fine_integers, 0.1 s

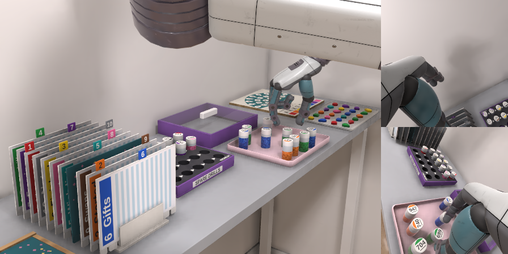R 692 -352 885, 1 0 -100, 77 64 0, 24, tips 22 27 153, 23 89 155, 8 54 93. L 831 66 1325, 0 0 -100, -100 0 0, 119, tips 22 14 152, 30 -130 154, 6 -130 154. Camera 145 890 1325, 54 -78 -33, -82 -57 0
69242,-35182,88503,13367,28346,27,2429,2160,2691,15303,2262,8897,15481,833,5425,9268,83105,6559,132546,22216,-22212,1,11900,2154,1353,15195,2991,-12964,15358,581,-13017,15446

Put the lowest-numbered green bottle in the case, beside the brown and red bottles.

69319,-35142,86619,13368,28354,15,1716,2161,3189,15303,2262,8451,15481,850,5460,9204,83121,6574,132522,22220,-22210,-1,11900,2155,1352,15195,2991,-12964,15358,581,-13017,15446
